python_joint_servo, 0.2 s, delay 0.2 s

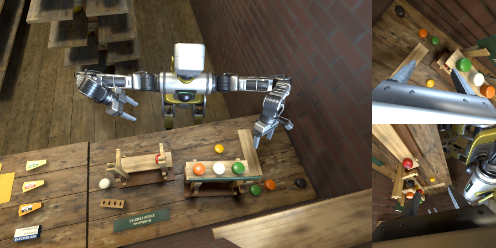R joints 147 72 -101 103 -32 99 140, 300 -243 395, 2 60 -80, -100 -1 -3, 69. L joints 144 69 -107 108 97 -98 70, 420 354 332, 45 9 -89, 51 -84 17, 88. Torso joints 351. Base. Camera 712 -40 1119, -43 4 -90, 1 100 4
right.servo_j([2.569, 1.249, -1.756, 1.790, -0.557, 1.736, 2.451])
right.gripper.move(0.069)
left.servo_j([2.513, 1.208, -1.865, 1.880, 1.697, -1.719, 1.215])
left.gripper.move(0.088)
torso.move(0.351)
base.move(0.000, 0.000, 0.000)

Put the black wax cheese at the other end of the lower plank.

right.servo_j([2.569, 1.252, -1.756, 1.791, -0.558, 1.737, 2.450])
left.servo_j([2.512, 1.204, -1.865, 1.878, 1.697, -1.718, 1.218])
base.move(0.000, 0.000, 0.119)
